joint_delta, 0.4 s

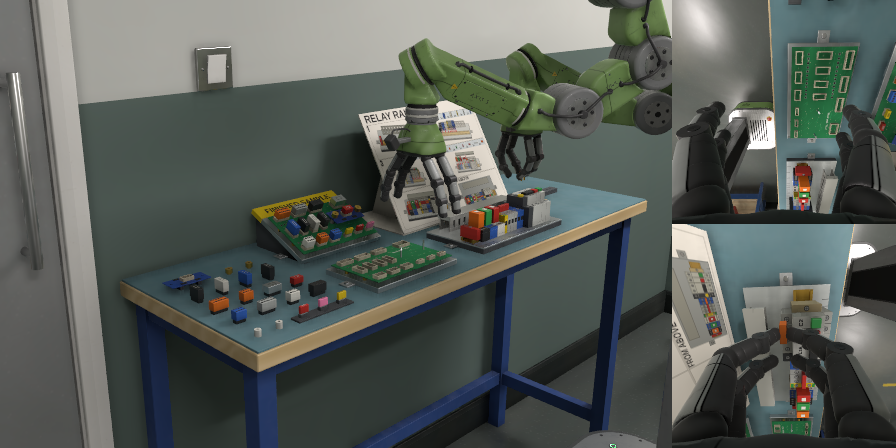R joints -41 -10 40 86 111 158 -26, 366 52 128, 1 0 -100, -100 2 -1, 3, tips 18 -10 146, 18 9 146, -18 16 147, -18 -15 147. L joints 58 -23 70 67 117 151 -124, 279 519 163, 0 0 -100, 100 -4 0, 126, tips 18 74 147, 18 -74 147, -18 -74 147, -18 74 147. Torso joints 830. Base. Camera -622 1595 545, 69 -66 -29, -69 -72 -1

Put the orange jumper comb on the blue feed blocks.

R389618399473537462648497t500508496i500489495m500500500r500500500 L500499501501500501500500 B500500500
